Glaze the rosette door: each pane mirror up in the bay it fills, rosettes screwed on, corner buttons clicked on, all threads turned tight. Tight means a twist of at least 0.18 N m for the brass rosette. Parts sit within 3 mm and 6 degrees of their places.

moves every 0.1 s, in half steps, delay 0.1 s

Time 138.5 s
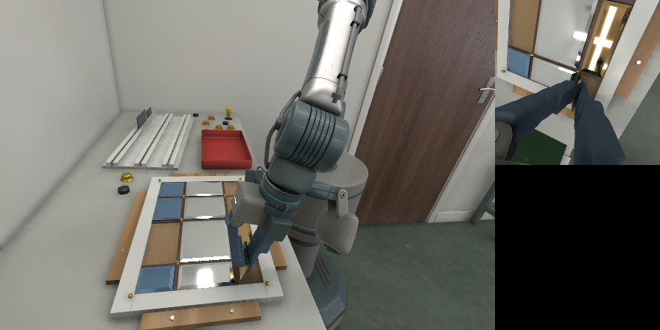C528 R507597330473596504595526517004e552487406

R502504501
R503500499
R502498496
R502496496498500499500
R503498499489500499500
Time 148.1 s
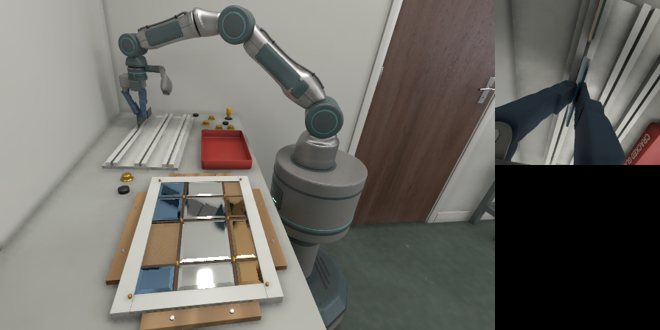C528 R403590498500600500600500508004e495502482

R502456496
R508462486
R515470467
R528480436501500503500
R539492407500500504500
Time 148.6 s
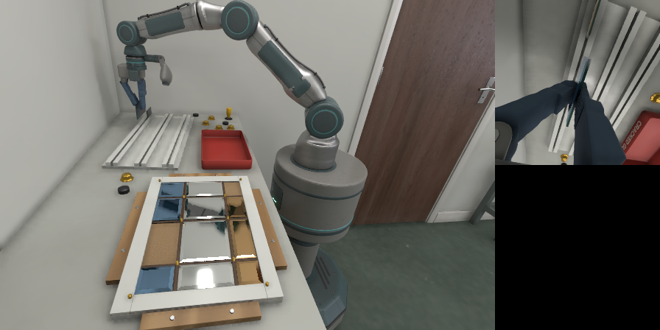C528 R406581493500600500600500508004e499497478

R548498383500498504500
R553502374498498504500
R555502370498498504500
R554500372497498505500
R554500372499498506500
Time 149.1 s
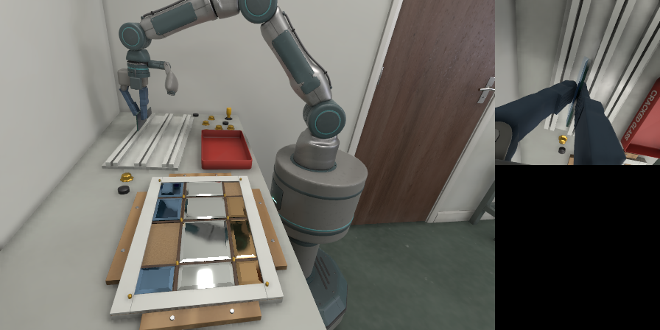C528 R418582462495600500599505509004e511485465

R555500370499498506500
R553502369497498505500
R552500371496498507500
R551502373496496507500
R554500372498496508500
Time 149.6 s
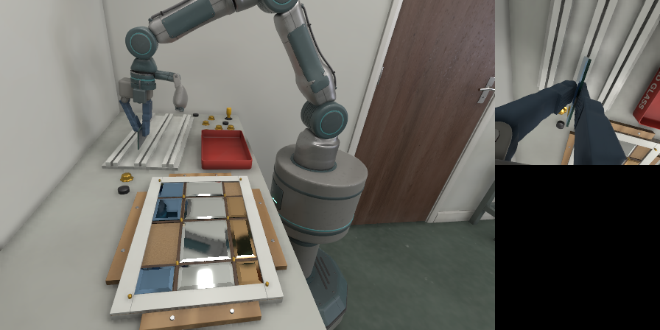C528 R430583430489599499599511511004e522479453

R554502372498496508500
R554500372497498510500
R553500374498498508500
R554500372496498507500
R552502371497496505500
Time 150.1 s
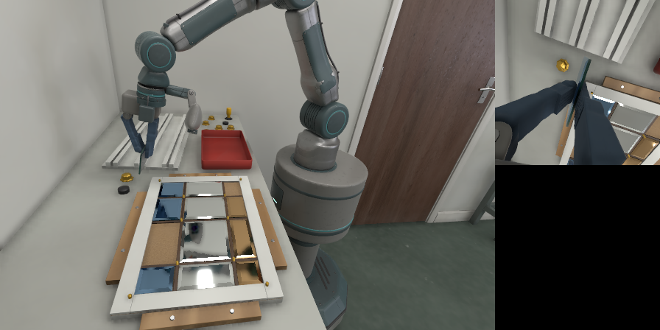C528 R443584397481598498597519513004e529477441

R553502374497496505500
R553500374497498505500
R553500374497498505500
R553500374497498505500
R551502377
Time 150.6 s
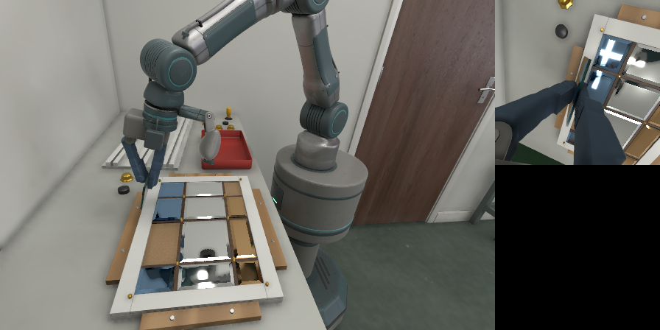C528 R454585368477597497596523514004e532480430

R546506391498498504500
R537512411498498504500
R523520444
R511524476
R504518497
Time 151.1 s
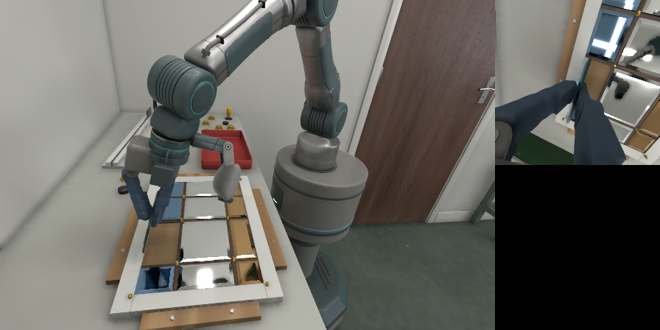C528 R463589345474597497595526515004e533487416

hold
hold
hold
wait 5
R499504502504500502500
R499512502508500502500
